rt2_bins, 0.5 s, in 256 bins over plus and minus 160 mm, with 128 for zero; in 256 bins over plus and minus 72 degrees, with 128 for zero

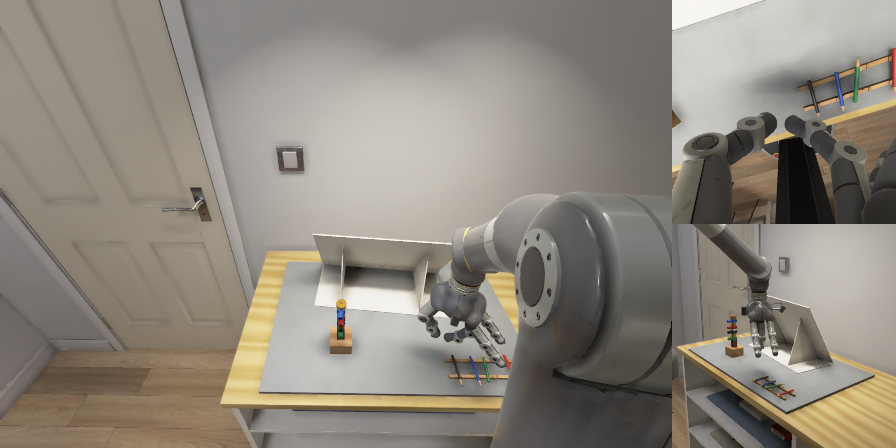R 470 -33 937, 0 0 -100, -26 -97 0, 8, tips 0 -20 175, 30 123 158, 0 11 176, -30 123 158. Base. Camera 26 170 1574, 80 12 -59, 16 -99 0

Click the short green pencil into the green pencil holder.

0 127 79 108 129 128 138 233 128 122 131 128 131 125 128 141 133 128 131 126 128 128 128
